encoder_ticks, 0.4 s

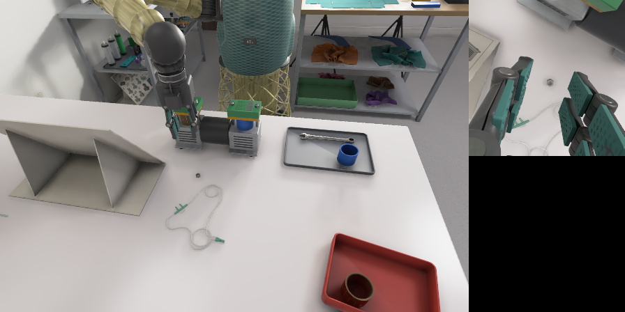R joints 118 28 62 81 116 80 39, 859 -120 147, 1 0 -100, -11 99 0, 40. Torso joints 433. Base. Camera 1402 114 603, -69 -13 -71, -13 99 -5
3390,2365,2752,2974,3371,2962,2492,40,433,0,0,2048

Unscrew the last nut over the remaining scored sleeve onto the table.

3500,2427,2694,3086,3425,2962,2926,40,433,0,0,2048
